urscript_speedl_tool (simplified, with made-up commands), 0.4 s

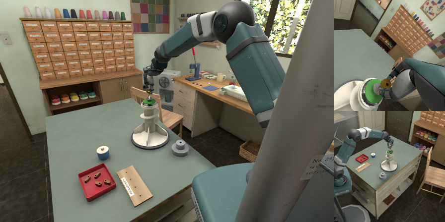R -89 322 853, -1 100 3, -53 -3 84, 15, tips 16 25 125, 15 66 125, 7 45 63. Base. Camera 635, 1 46 89, 100 -2 0

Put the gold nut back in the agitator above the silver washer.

speedl(in_tool([0.000, -0.002, 0.052, 0.00, 0.00, 0.00]), a=5)
rq_move(254)
set_thumb([0.000, 0.000, 0.000])
set_index([0.000, 0.000, 0.000])
set_middle([0.000, 0.000, 0.000])
set_base([0.000, 0.000, 0.000])
